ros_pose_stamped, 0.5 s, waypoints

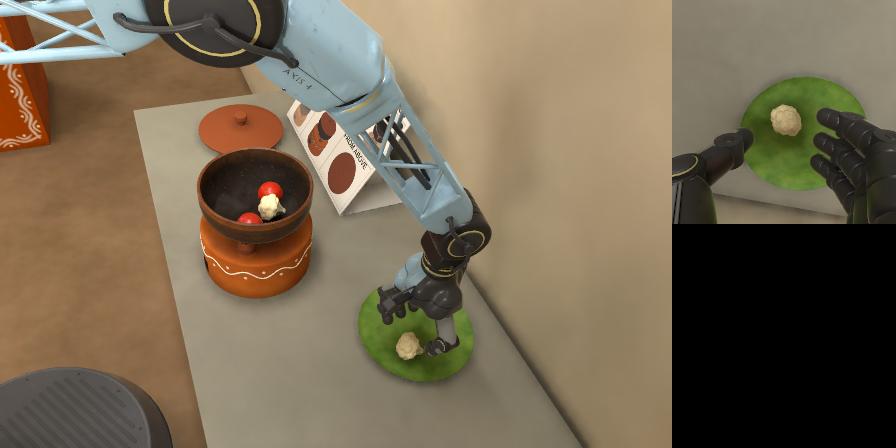R 538 -627 99, -1 0 -100, 39 92 0, 67, tips 0 -46 176, 30 44 178, 0 44 178, -30 44 178. Base. Camera -23 -756 923, 60 34 -73, 58 -81 9
pose: {position: {x: 0.5376, y: -0.6271, z: 0.0988}, orientation: {x: -0.196, y: -0.981, z: 0.000, w: 0.003}}
gripper: {position: 0.0671}
thumb: {thumb_x: 0.0000, thumb_y: -0.0461, thumb_z: 0.1758}
index: {index_x: 0.0303, index_y: 0.0442, index_z: 0.1781}
middle: {middle_x: 0.0000, middle_y: 0.0443, middle_z: 0.1782}
ring: {ring_x: -0.0303, ring_y: 0.0441, ring_z: 0.1780}
base: {forward: 0.0000, left: 0.0000, turn_left: 0.000}

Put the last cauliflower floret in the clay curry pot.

pose: {position: {x: 0.5402, y: -0.6259, z: 0.0491}, orientation: {x: -0.196, y: -0.981, z: 0.001, w: 0.002}}
gripper: {position: 0.0673}
thumb: {thumb_x: 0.0000, thumb_y: -0.0453, thumb_z: 0.1759}
index: {index_x: 0.0303, index_y: 0.0434, index_z: 0.1782}
middle: {middle_x: 0.0000, middle_y: 0.0442, middle_z: 0.1783}
ring: {ring_x: -0.0303, ring_y: 0.0432, ring_z: 0.1780}
base: {forward: 0.0001, left: 0.0000, turn_left: 0.000}
